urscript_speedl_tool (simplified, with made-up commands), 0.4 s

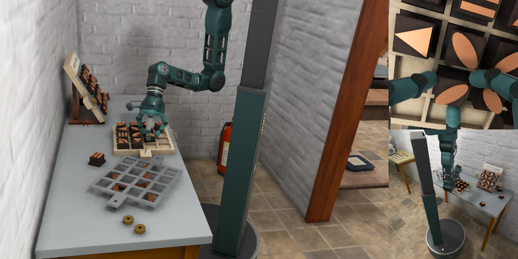R -118 590 1247, -7 100 4, 4 -4 100, 43, tips 0 -30 151, 26 15 152, -26 15 152. Base. Camera 637, 4 41 91, 100 -9 0

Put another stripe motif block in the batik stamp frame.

speedl(in_tool([0.041, -0.045, -0.056, -0.01, 0.00, 0.12]), a=5)
rq_move(152)
set_thumb([0.000, -0.016, 0.002])
set_index([0.014, 0.009, 0.003])
set_middle([-0.017, 0.010, 0.003])
set_base([0.000, 0.000, 0.000])
